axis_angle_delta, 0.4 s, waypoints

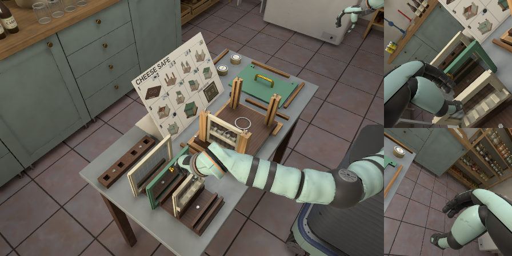R 460 -342 278, 0 0 -100, 91 -42 0, 41, tips 13 13 104, 20 66 105, 5 66 105. L 593 605 178, 0 0 -100, -100 -2 0, 24, tips 13 -21 105, 20 -57 106, 6 -58 106. Base. Camera 312 956 917, 39 -52 -76, -80 -60 0

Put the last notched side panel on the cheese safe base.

right position: 0.0 0.0 0.0; rotation: 0.99 -0.11 -0.09 0.1; gripper: 4.1; thumb: 0.0 -0.1 0.0; index: 0.0 0.1 0.0; middle: 0.0 0.0 0.0
left position: 0.0 0.1 -2.5; rotation: 0.17 -0.06 -0.98 1.7; gripper: 2.4; thumb: 0.0 0.0 0.0; index: 0.0 0.0 0.0; middle: 0.0 0.0 0.0
base: 0.0 0.0 0.0
